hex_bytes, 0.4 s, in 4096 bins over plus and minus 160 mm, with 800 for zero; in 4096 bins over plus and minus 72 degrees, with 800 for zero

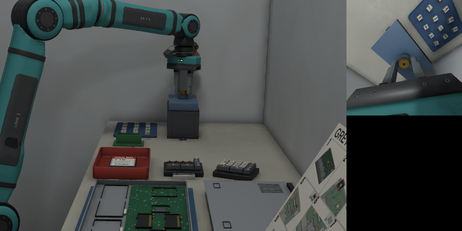R 44 346 2003, 1 100 0, -89 1 46, 36. Camera 501, 1 21 98, 100 -2 0

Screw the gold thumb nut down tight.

8087FE7FC7FE7F92B1ACA
